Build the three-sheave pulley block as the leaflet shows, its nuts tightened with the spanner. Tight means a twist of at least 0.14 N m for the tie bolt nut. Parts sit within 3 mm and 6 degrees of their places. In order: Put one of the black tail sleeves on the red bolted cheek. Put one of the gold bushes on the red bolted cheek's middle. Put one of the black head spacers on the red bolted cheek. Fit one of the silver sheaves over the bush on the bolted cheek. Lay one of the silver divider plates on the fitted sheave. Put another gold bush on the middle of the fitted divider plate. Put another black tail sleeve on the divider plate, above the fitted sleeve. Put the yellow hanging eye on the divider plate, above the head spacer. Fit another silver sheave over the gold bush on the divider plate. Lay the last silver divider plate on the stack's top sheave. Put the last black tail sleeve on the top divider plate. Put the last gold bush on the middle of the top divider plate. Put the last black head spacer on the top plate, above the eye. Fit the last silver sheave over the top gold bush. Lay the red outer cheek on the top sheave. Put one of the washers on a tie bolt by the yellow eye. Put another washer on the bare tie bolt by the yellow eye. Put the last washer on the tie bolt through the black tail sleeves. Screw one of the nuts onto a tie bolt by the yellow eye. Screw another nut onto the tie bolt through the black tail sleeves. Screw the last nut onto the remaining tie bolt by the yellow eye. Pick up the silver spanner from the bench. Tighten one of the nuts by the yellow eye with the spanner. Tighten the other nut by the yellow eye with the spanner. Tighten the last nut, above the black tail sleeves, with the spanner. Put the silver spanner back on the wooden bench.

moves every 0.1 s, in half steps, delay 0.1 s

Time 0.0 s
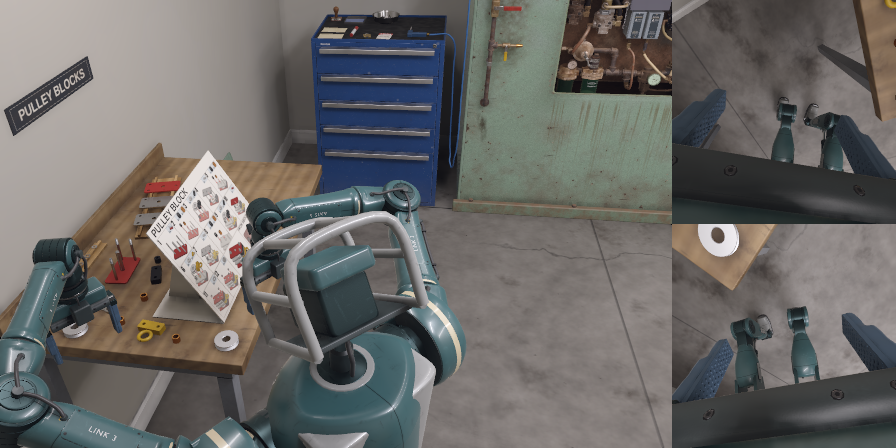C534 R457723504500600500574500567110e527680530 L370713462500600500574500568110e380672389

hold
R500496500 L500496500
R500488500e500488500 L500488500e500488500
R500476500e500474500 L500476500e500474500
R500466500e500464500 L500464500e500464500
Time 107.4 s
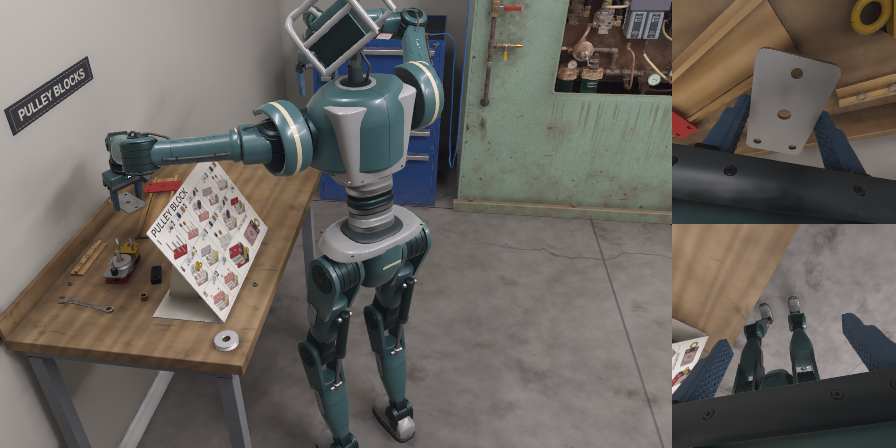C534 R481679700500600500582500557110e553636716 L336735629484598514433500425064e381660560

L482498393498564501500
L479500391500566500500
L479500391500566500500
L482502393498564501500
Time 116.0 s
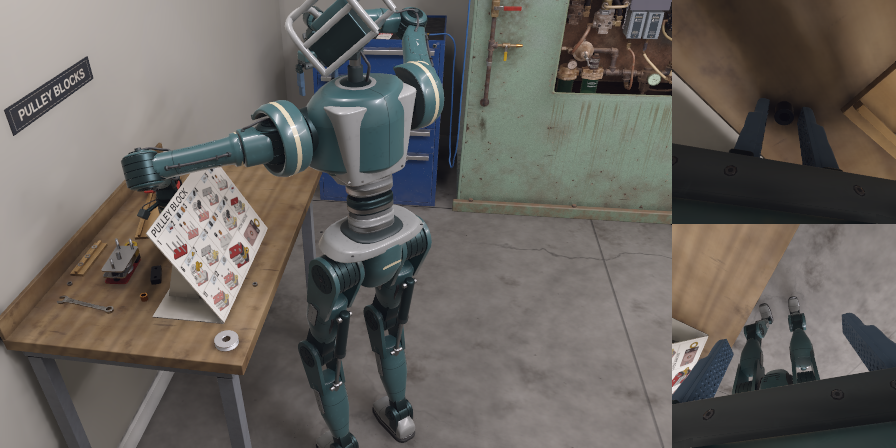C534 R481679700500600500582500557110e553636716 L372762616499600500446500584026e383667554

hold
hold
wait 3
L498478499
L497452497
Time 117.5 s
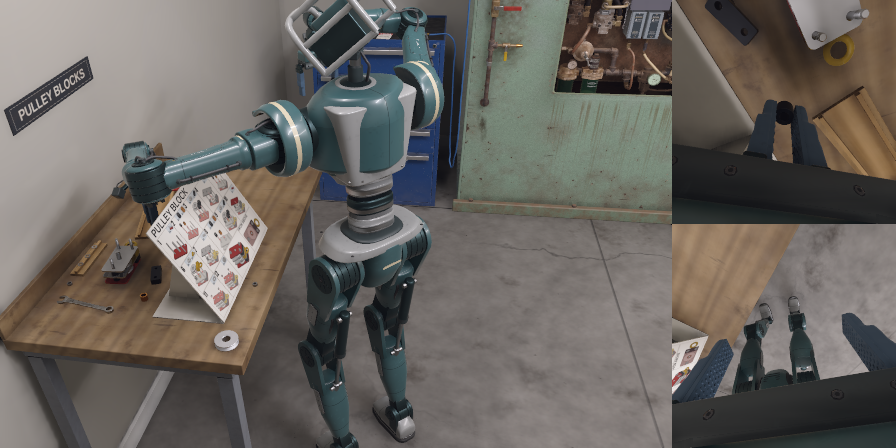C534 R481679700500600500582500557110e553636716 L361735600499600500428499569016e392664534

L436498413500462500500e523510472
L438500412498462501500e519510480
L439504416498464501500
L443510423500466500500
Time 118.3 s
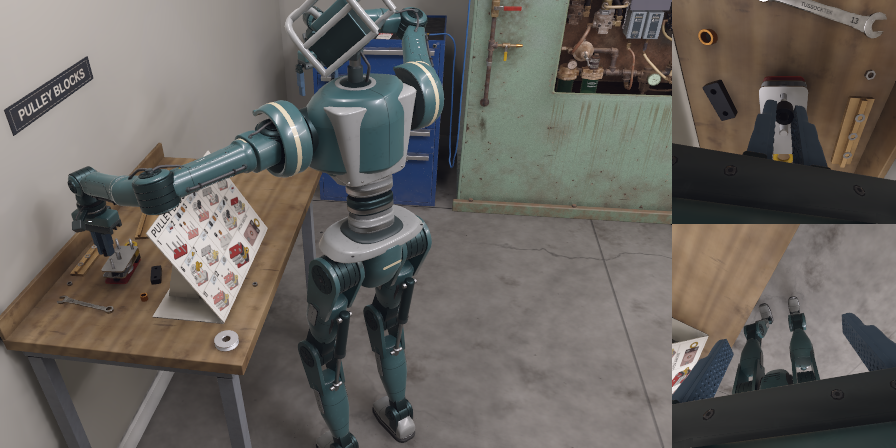C534 R481679699500600500582500557110e553636716 L339738570500600500405500530016e398666527

hold
L500500500
L501500502
L503500511
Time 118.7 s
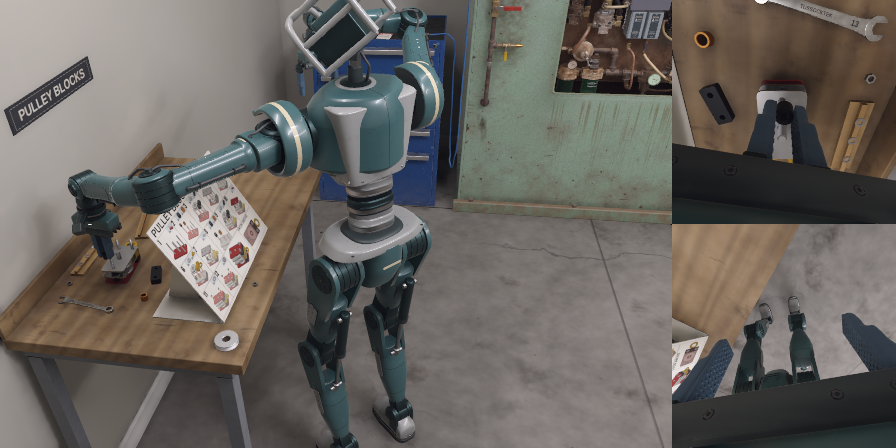C534 R481679700500600500582500557110e553636716 L339739570500600500405500530016e397665527

L506502519
L504506513
L502510506
L501510502
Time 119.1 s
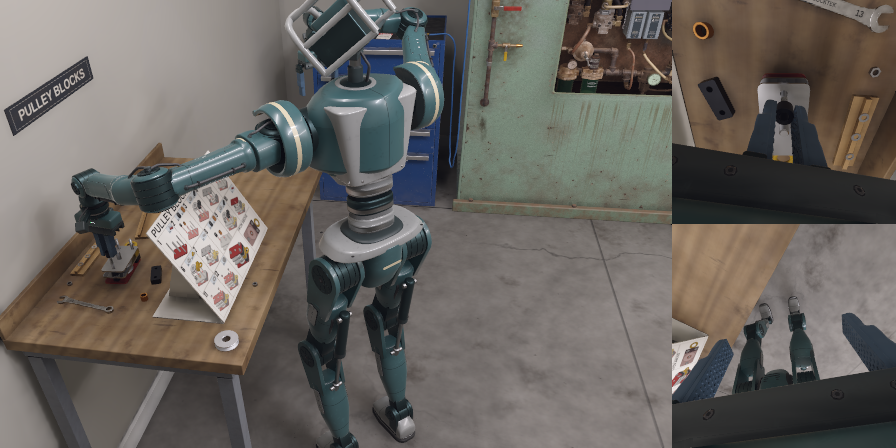C534 R481679700500600500582500557110e553636716 L339740572500600500405500530016e397665528

L500510500
L500510500
L500510500
hold
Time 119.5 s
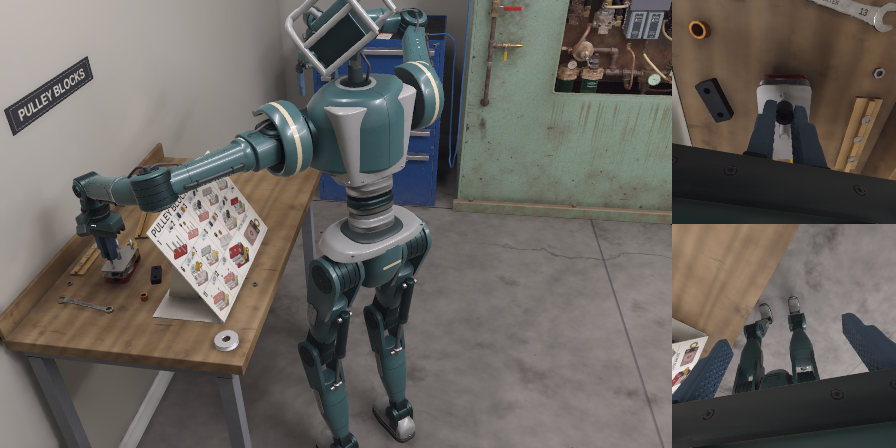C534 R481679700500600500582500557110e553636716 L340742572500600500405500530016e396665529

hold
hold
L499518498
L500534500
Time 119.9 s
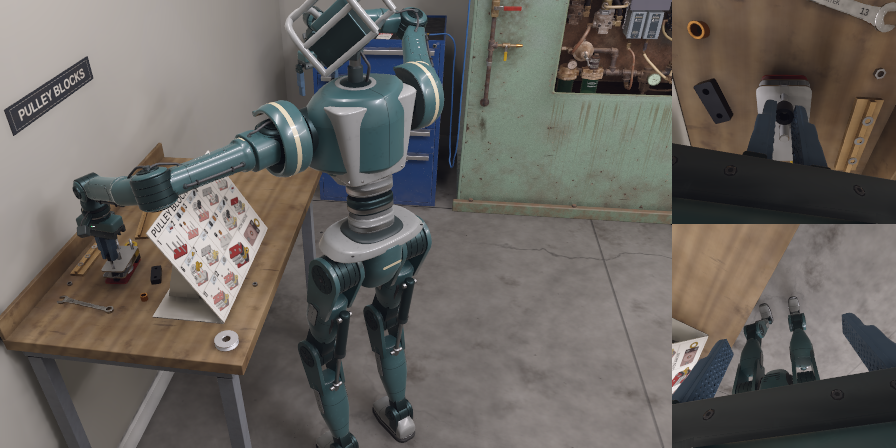C534 R481679700500600500582500557110e553636716 L339743572500600500405500530016e396665529

L500536500
L500528500
hold
L500504500
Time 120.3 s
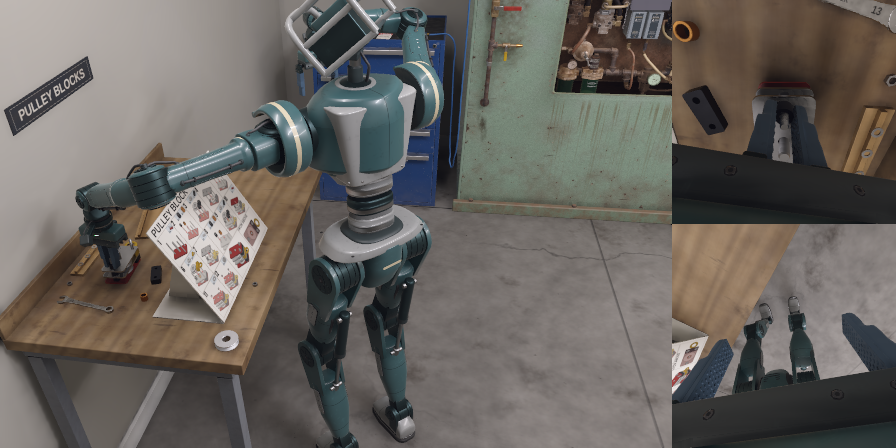C534 R481679700500600500582500557110e553636716 L339750572500600500405500530016e394665531

hold
hold
L500500500500500500510
hold
hold
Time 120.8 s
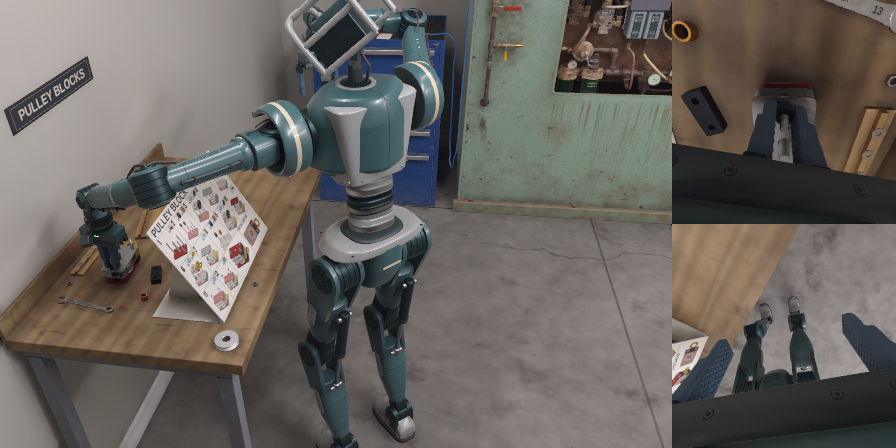C534 R481679700500600500582500557110e553636716 L339750572500600500405500530016e394665531

hold
R502502501500502500460 L500496500
R516510510500506500460 L500482500
R530522522500512500460 L500466500
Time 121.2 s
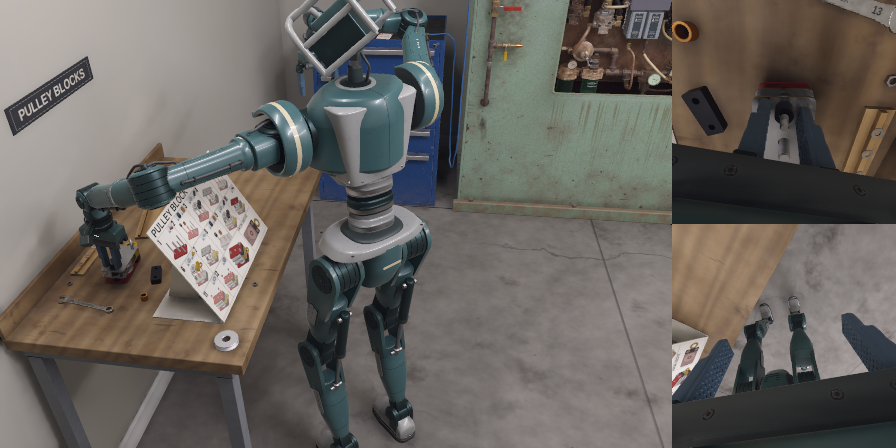C534 R481679700500600500582500557105e553636716 L339749572500600500405500530026e394665531

R549536537500520500460 L500460500
R564546545500526500460 L500464500
R571550549500528500460 L501478502
R572550551500528500460 L500492500
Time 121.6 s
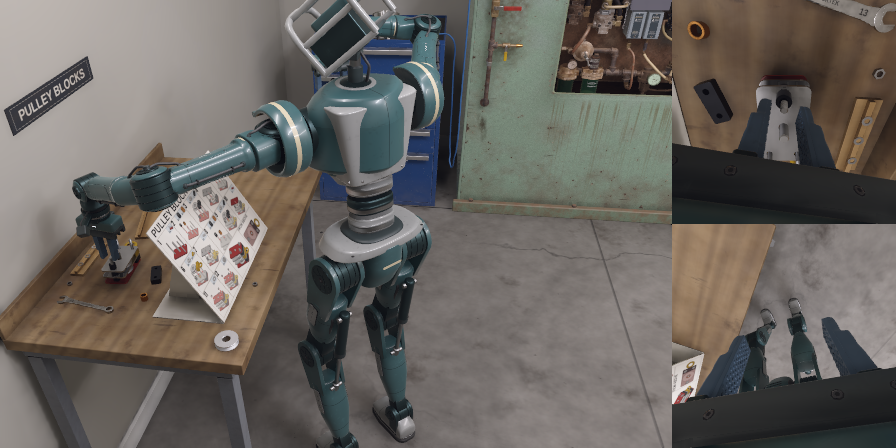C534 R492687708500600500590500543069e564642717 L339742572500600500405500530026e396665529

R570552552500528500500e574530484
R570552552500530500500
R572550551500530500500
R572552551500528500500
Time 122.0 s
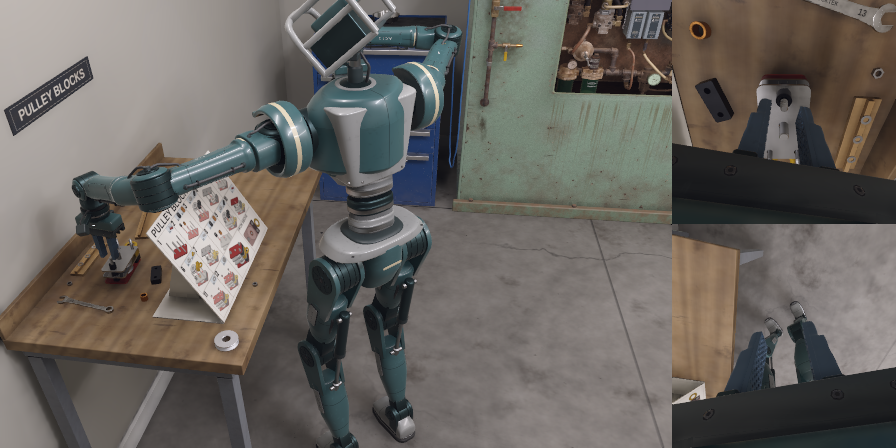C534 R507698719499600500597501522033e580649713 L339742572500600500405500530026e396665529

R573552553501528498500
R572552551501528498500
R570550552502530499500
R570550552500530500500
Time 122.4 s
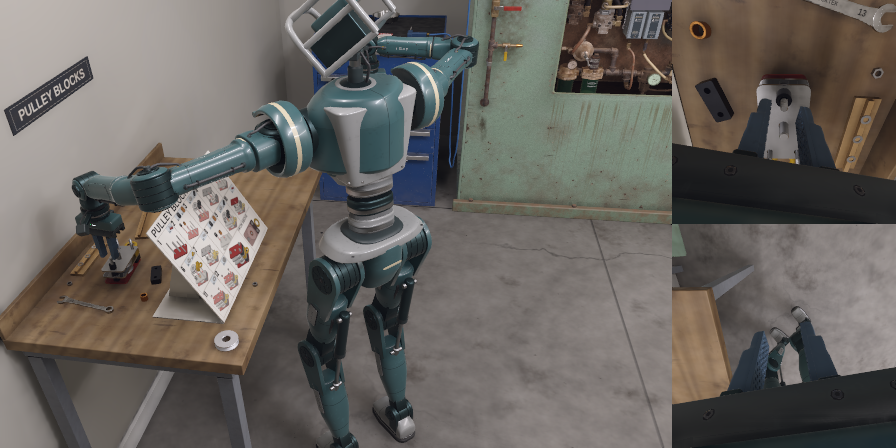C534 R523710730500600500600500501033e593656708 L339742572500600500405500530026e396665529

R572552551500530500500
R572552551500528500500
R572550551502528499500
R572550551502528499500
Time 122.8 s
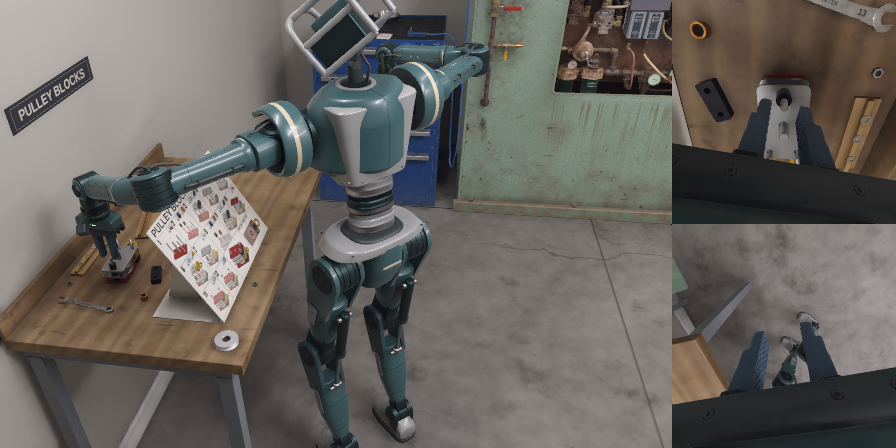C534 R538721741500600500598500480033e601661702 L339741572500600500405500530026e396665529

R570550550500528500500
R565548547500528500500
R552538539502522499500
R535524527502514499500
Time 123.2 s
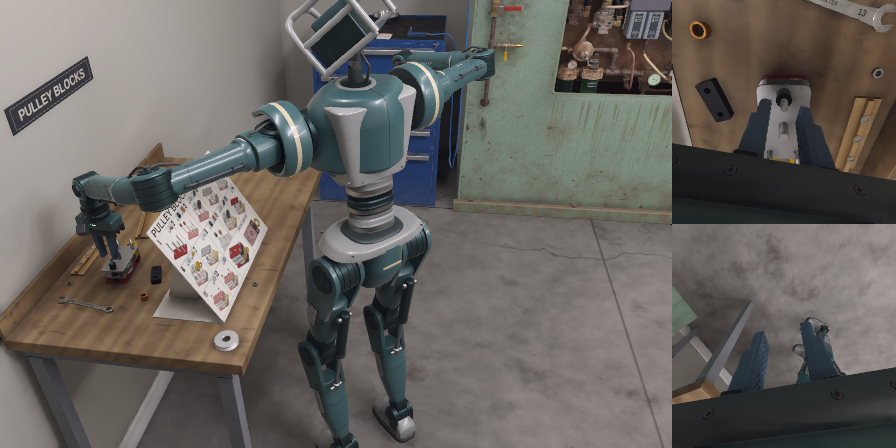C534 R551730750500600500592500462033e605663699 L339741572500600500405500530026e396665529

R519512513
R506504505500502500500
hold
hold
hold
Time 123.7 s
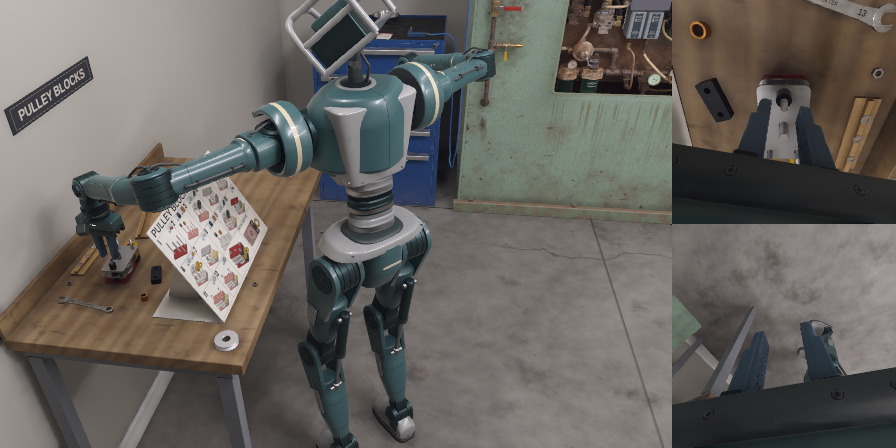C534 R556734754500600500590500456033e605664699 L339742572500600500405500530026e396665529

hold
hold
R498500499
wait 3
B500500501
B500500505
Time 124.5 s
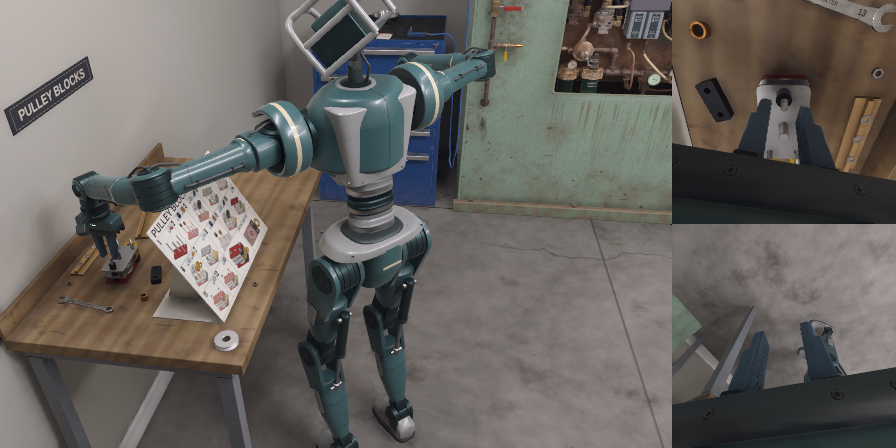C534 R556734754500600500590500456033e605664699 L339742572500600500405500530026e396665529

B500500510
B500499516
B500499521
B499499527
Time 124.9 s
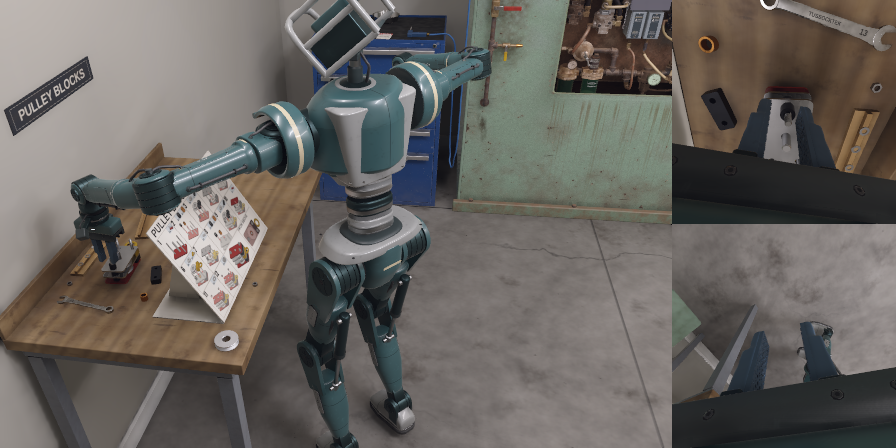C534 R551734755500600500591500459033e602664701 L341742566500600500404500527026e398665526

B499499532
B500498537
B500498541
B500497546
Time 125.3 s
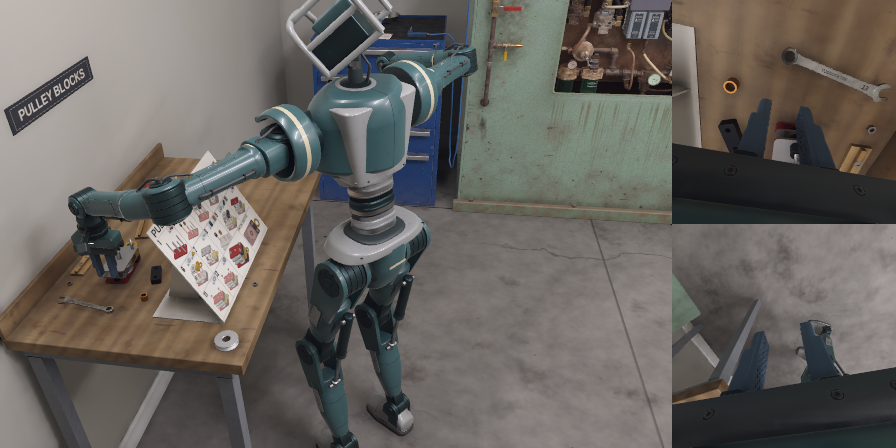C534 R536734759500600500595500469033e593664709 L345742550500600500401500517026e406665516

B500497551
B500497556
B499498560
B499497563
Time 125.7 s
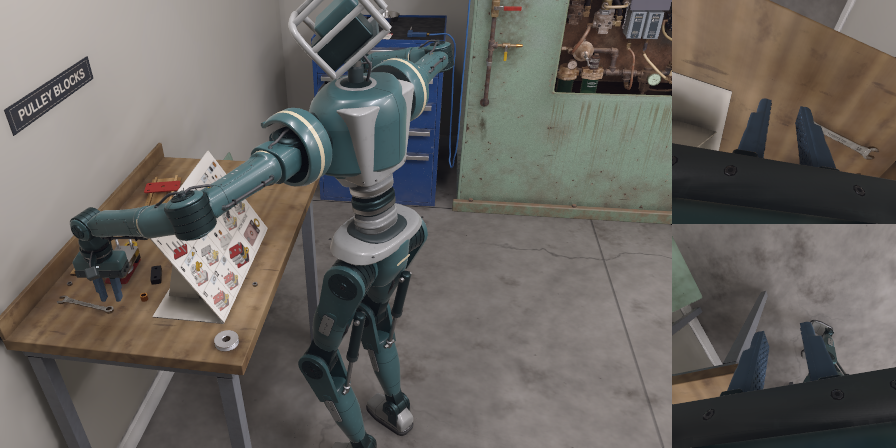C534 R511734761500600500599500484033e577664721 L356741525500600500400500501026e421665502

B500497567
B500496571
R500500500 B500496574
B500496577
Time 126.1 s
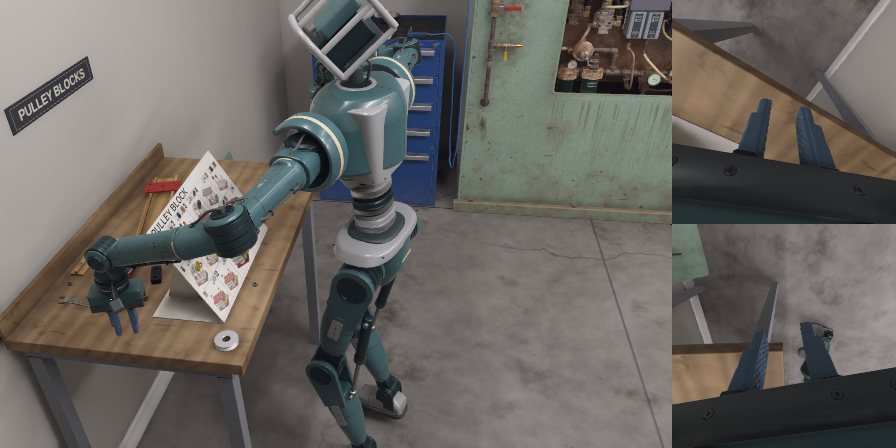C534 R480734759500600500600500504033e552664732 L376742496500600500402500481026e443665487

B500497579
B499497581
B499496583
B500495584
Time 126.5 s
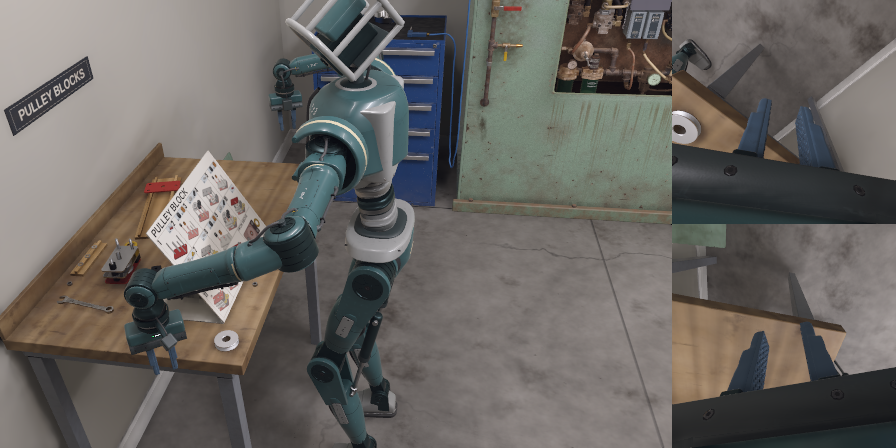C534 R445734747500600500596500528033e522664739 L406742468500600500409500458026e473665475

B500495586
B500496587
B499496588
B499496588
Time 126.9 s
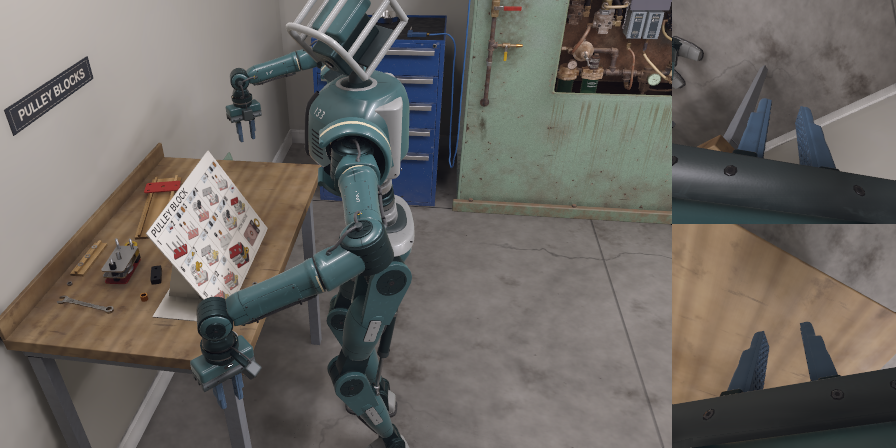C534 R410734727500600500586500551033e487664738 L444741446500600500423500436026e507665470

B500496587
B500496587
B500496586
B500496585
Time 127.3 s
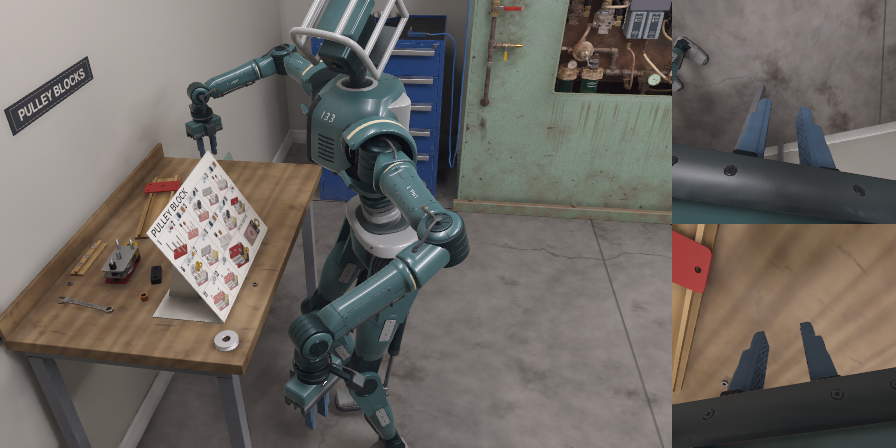C534 R386734701500600500572500569033e454664728 L482741436500600500439500421026e543665475

B500496584
B499496582
B499496580
B500496577
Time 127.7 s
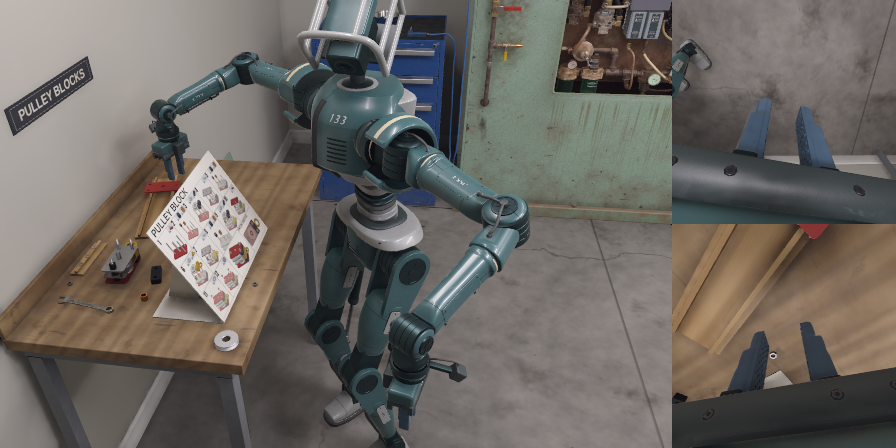C534 R364734663500600500550500587033e425664711 L531742435500600500464500407026e574665487

B500496573
B500497571
B499497567
B499497564
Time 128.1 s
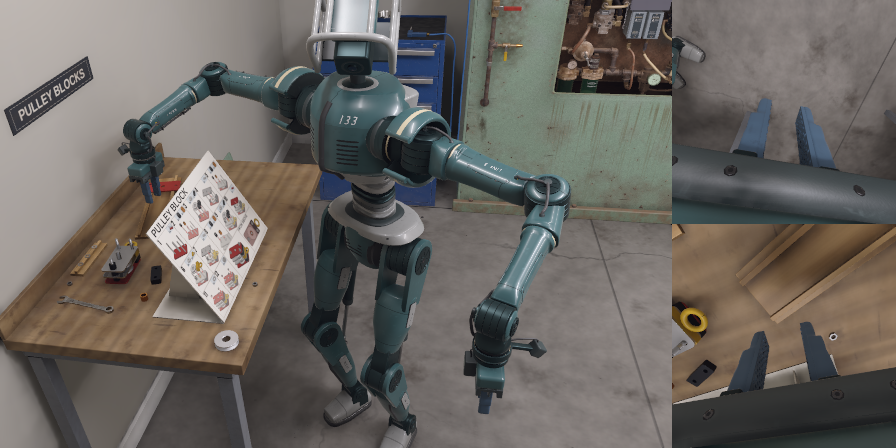C534 R355734635500600500532500595033e404664690 L563741443500600500482500402026e599665505

B500497560
B500497556
B500497552
B500498547
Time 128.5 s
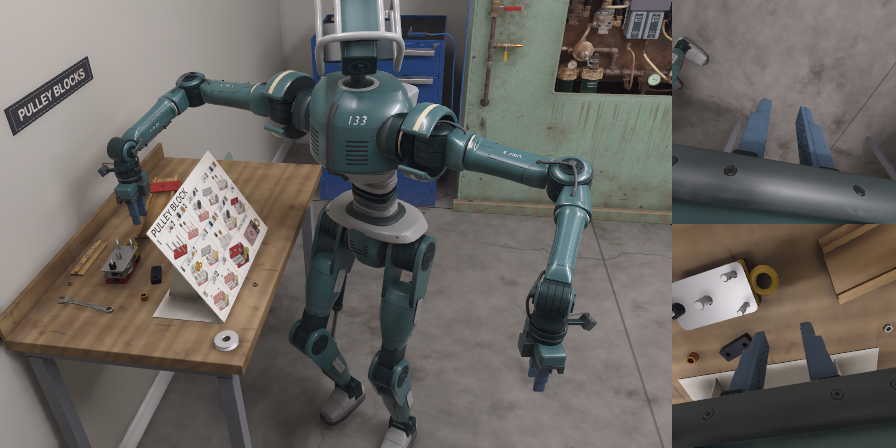C534 R353734607500600500514500599033e390664670 L592742456500600500501500400026e616665523

B500498542
B500498538
B499498533
B499499527
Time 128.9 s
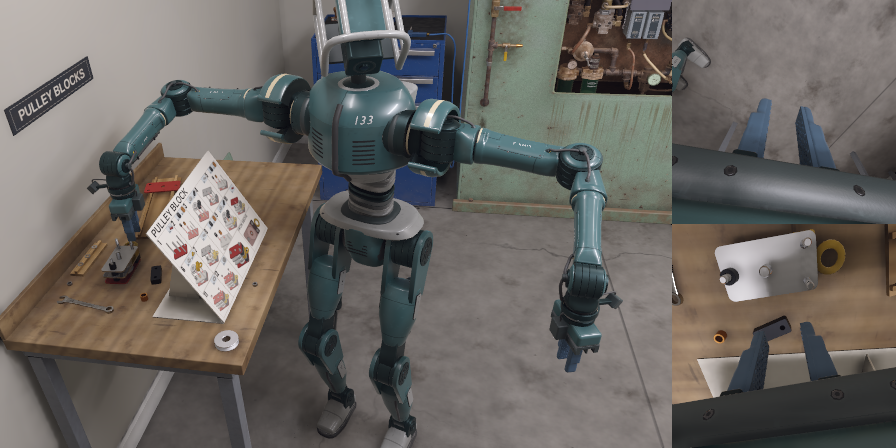C534 R354734584500600500500500600033e383664654 L612742469500600500515500401026e626665538

B500499522
B500499516
B500500511
B500500506
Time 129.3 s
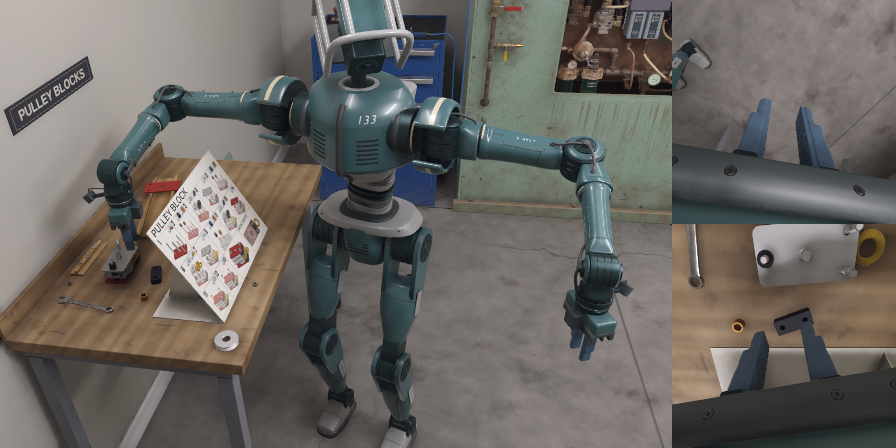C534 R356734575500600500494500600033e380664645 L620742476500600500521500402026e630665546

hold
hold
hold
E493500
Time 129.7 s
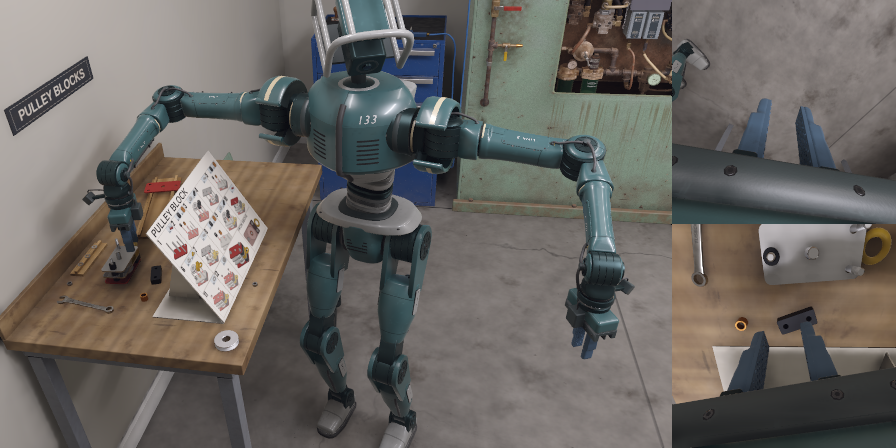C534 R356734574500600500493500600033e380664644 L621741476500600500521500402026e631665547

E475500
E447500
E417500
E388500
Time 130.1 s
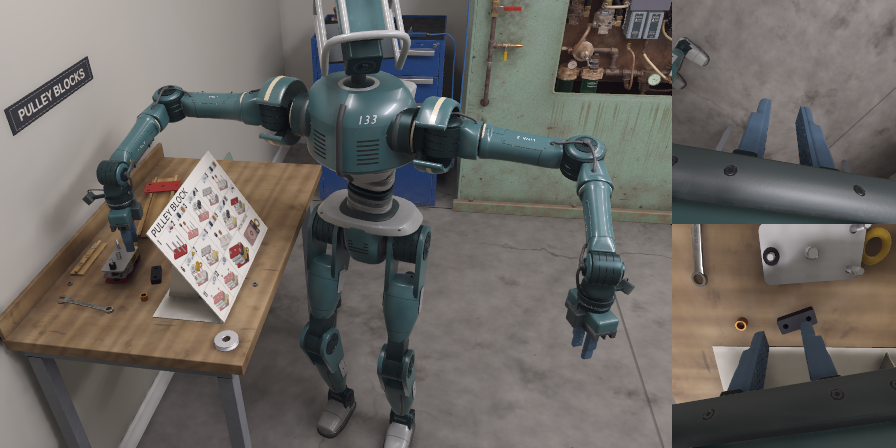C534 R356734574500600500493500600033e380664644 L621742476500600500521500402026e631665547

E364500
E346500
E336500
E334500
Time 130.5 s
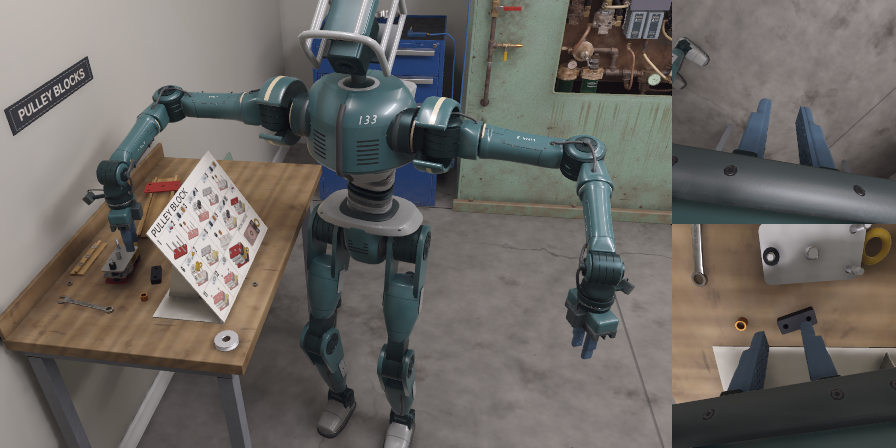C534 R356734574500600500493500600033e380664644 L621742476500600500521500402026e631665547

E339500
E352500
E373500
E399500
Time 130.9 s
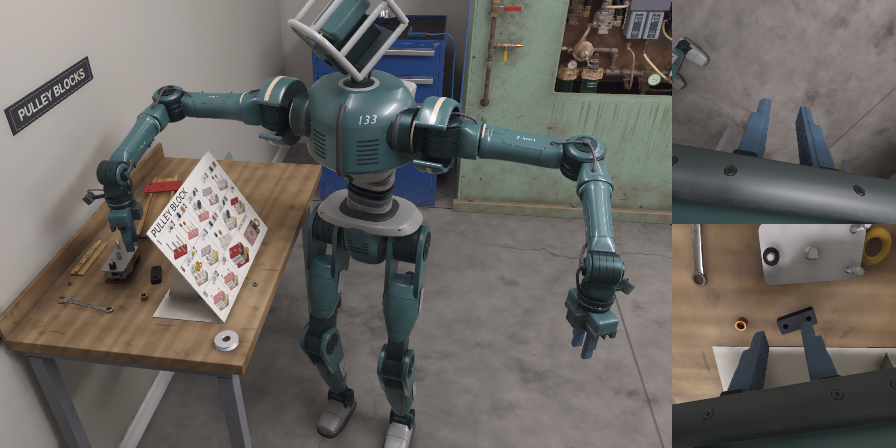C534 R356734574500600500493500600033e380664644 L621742476500600500521500402026e631665547

E431500
hold
hold
hold
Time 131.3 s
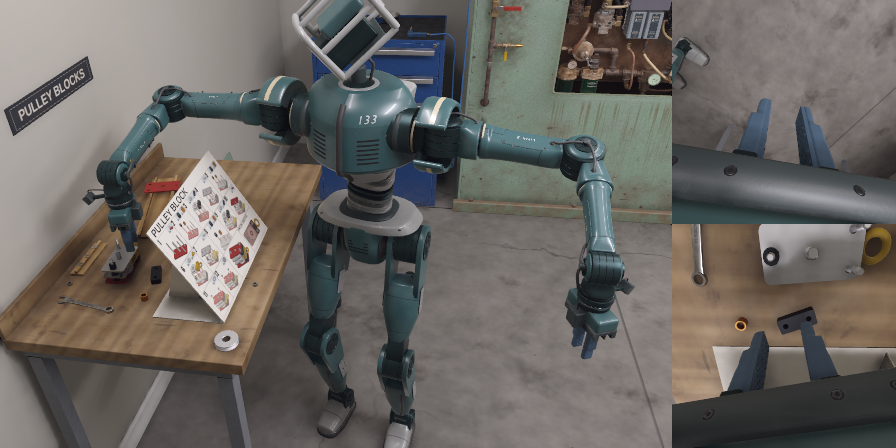C534 R356734574500600500493500600033e380664644 L621742476500600500521500402026e631665547

hold
hold
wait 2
R505514486500498500500
R509532471500494500500
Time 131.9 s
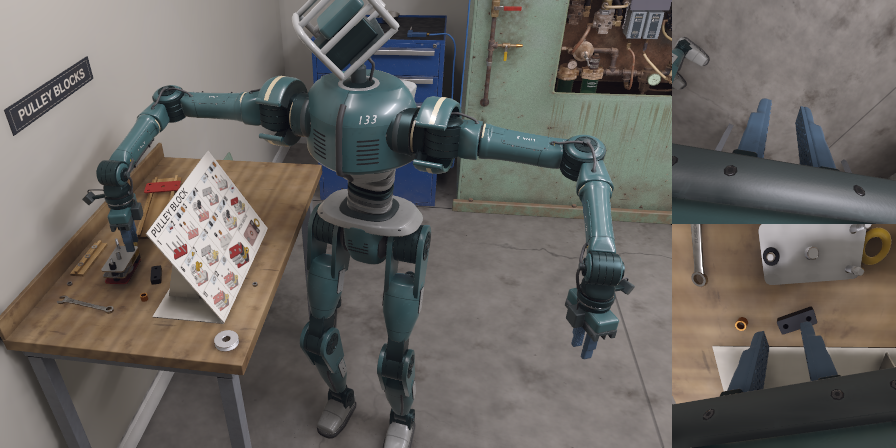C534 R356734574500600500493500600033e380664644 L621742476500600500521500402026e631665547

R515550455500490500500
R518560444500488500500
R520566440500488500500
R520562442500488500500
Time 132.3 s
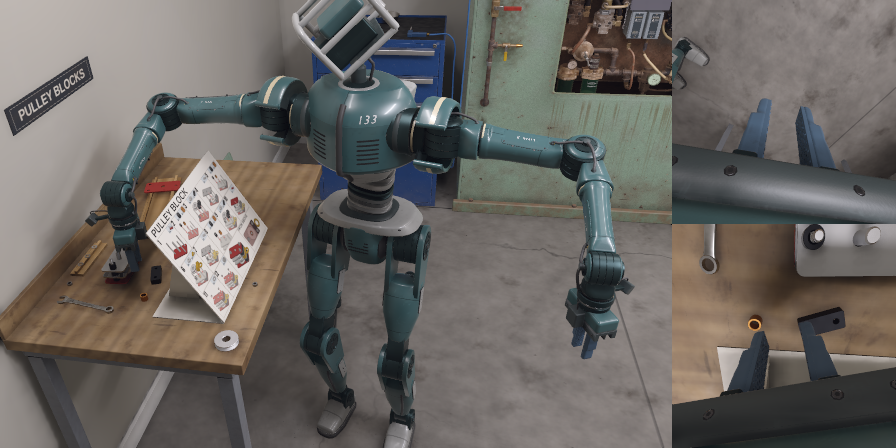C534 R359743565500600500487500599033e378665634 L621741476500600500521500402026e631665547

R517550453500490500500
R511534467500492500500
R506518484
hold
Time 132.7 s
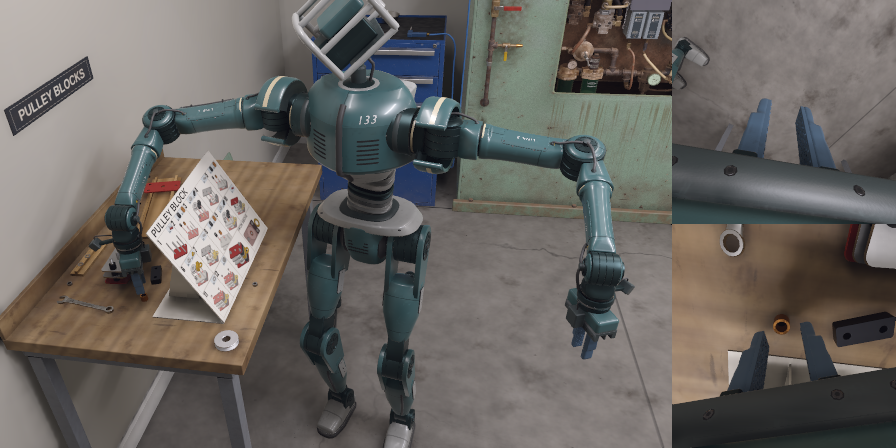C534 R363755555500600501479499598033e377669622 L621742476500600500521500402026e631665547

hold
hold
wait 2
R498498500
hold
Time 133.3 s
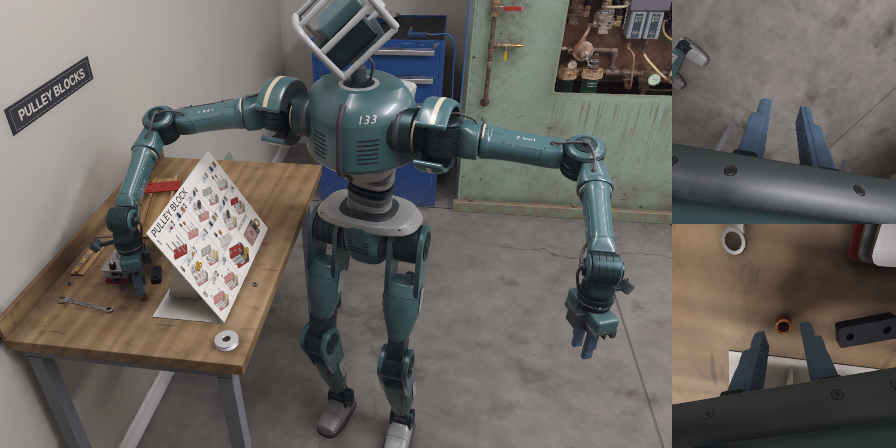C534 R363755555500600501479500598033e377670621 L621742476500600500521500402026e631665547

hold
hold
R500514500
R502526500
R502532500
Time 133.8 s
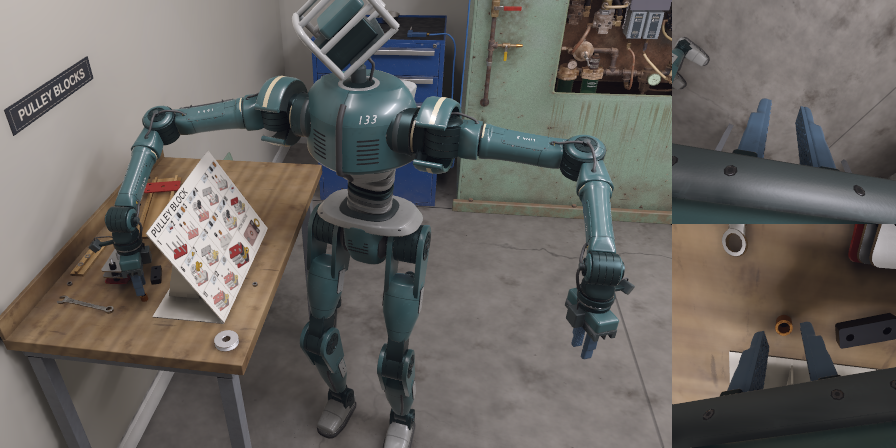C534 R362755555500600500479500598033e378670621 L621742476500600500521500402026e631665547

R502530500
R500524500
R500516500498500502500
hold
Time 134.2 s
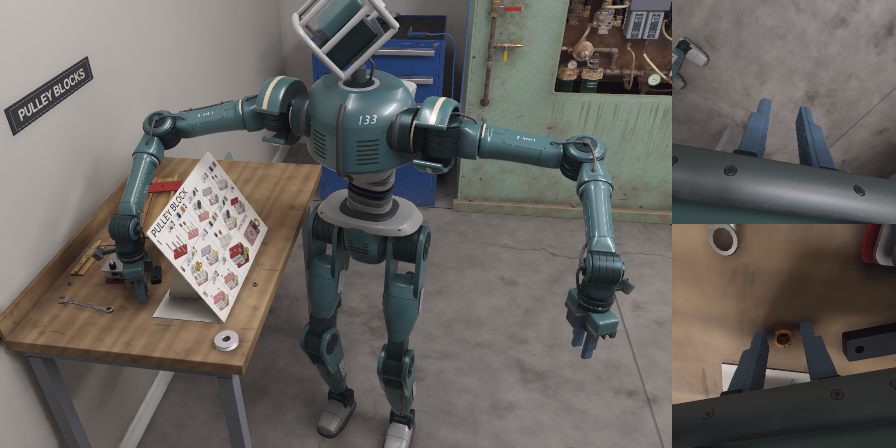C534 R363762555500600501479499598033e378672619 L621742476500600500521500402026e631665547

R500502502500500500500
hold
R500500500500500500477
hold
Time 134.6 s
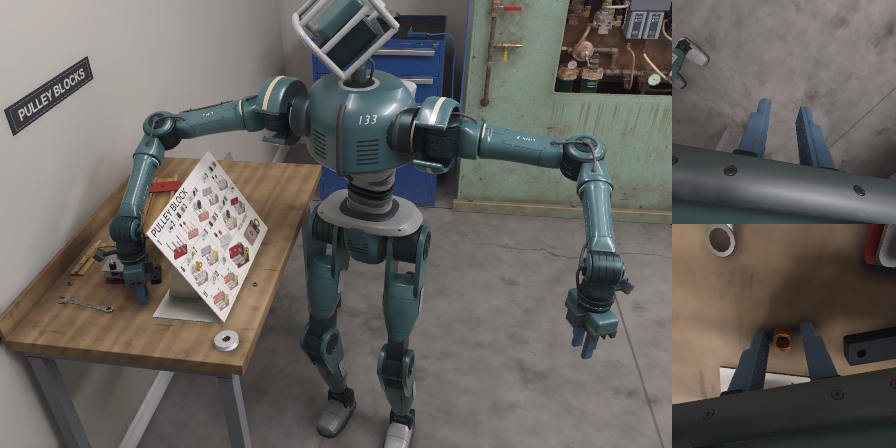C534 R363763555500600500479500598033e378672619 L621742476500600500521500402026e631665547

hold
hold
hold
hold
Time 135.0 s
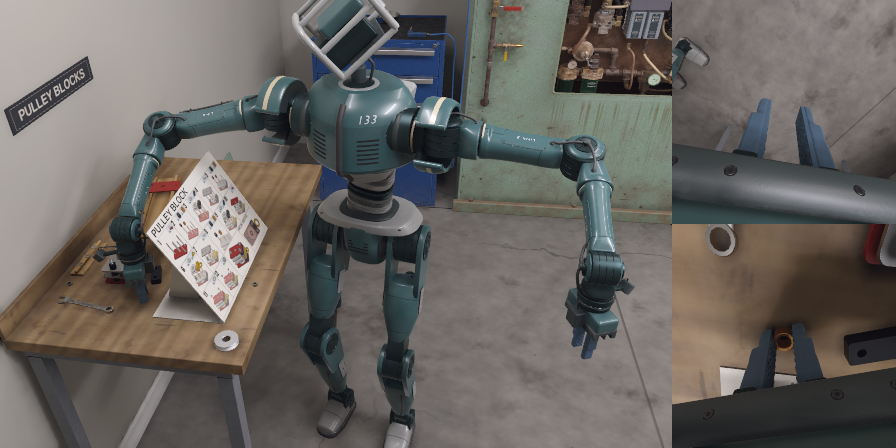C534 R363763555500600500479500598018e378672619 L621742476500600500521500402026e631665547

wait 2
R500480500
R498456502
R491430509500504500500
R484418520500508500500e496468536
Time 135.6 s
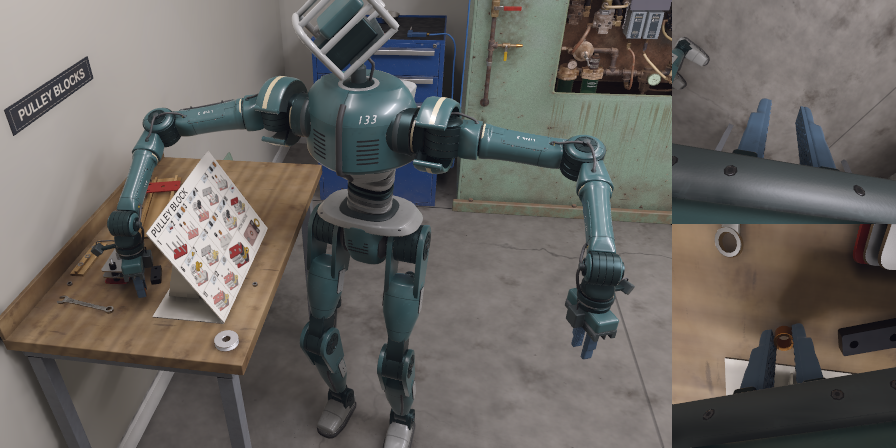C534 R362756555499600500480500598018e378671621 L621742476500600500521500402026e631665547

R470420539500512500500
R458434556502518500500
R449458569500524498500
R442478576500526498500
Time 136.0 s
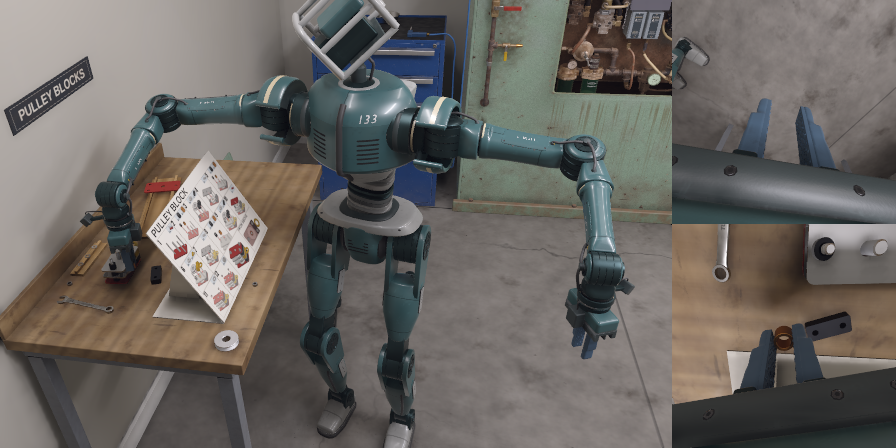C534 R357742563499600500488500599018e377665632 L621742476500600500521500402026e631665547

R440492578502526500500
R442498573502524502500
R454500558500520500500
R470500541500514500500
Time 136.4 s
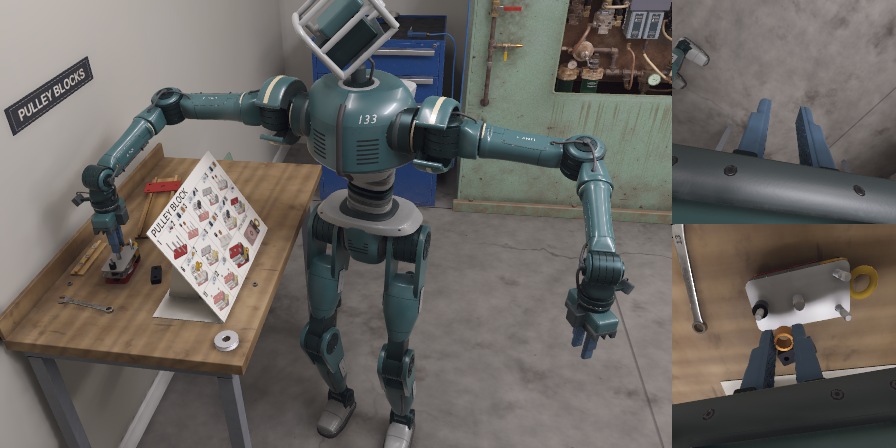C534 R343739581500600500509500600018e379665642 L621742476500600500521500402026e631665547

R484500520
hold
R500500500
hold
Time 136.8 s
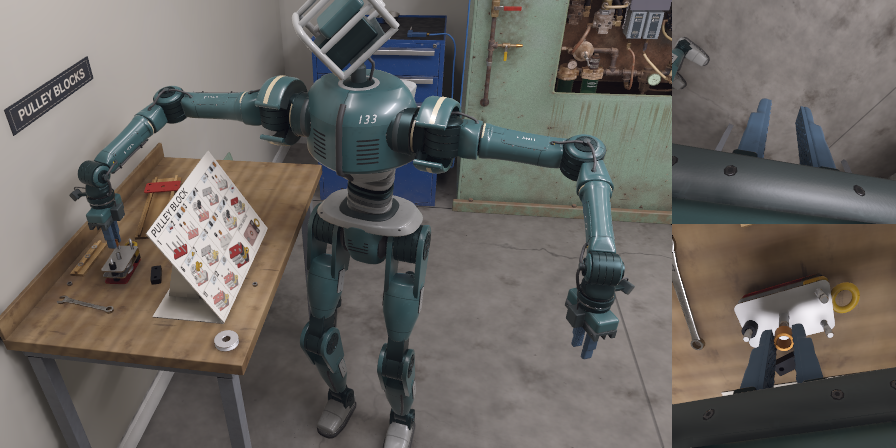C534 R340739585500600500514500599018e380665645 L621742476500600500521500402026e631665547

R500500500500502500500
R500500500
R500508500
R500522500
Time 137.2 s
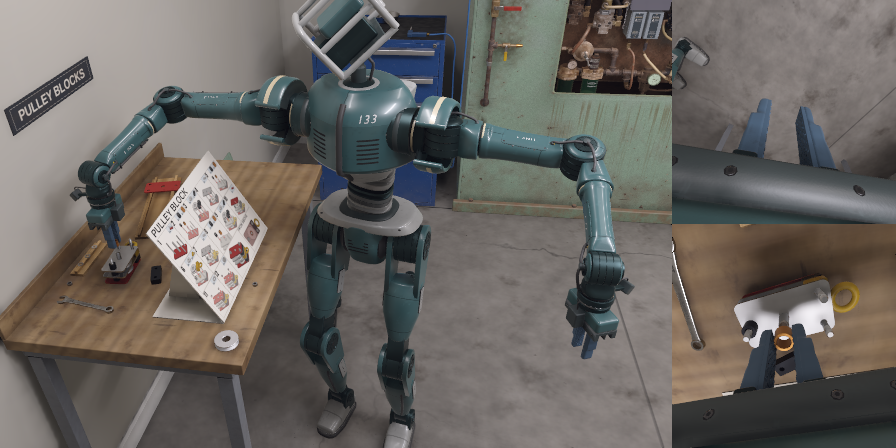C534 R340739584500600500514500599018e380665645 L621742476500600500521500402026e631665547

R500528500
R500522500
R500514500
R500512500
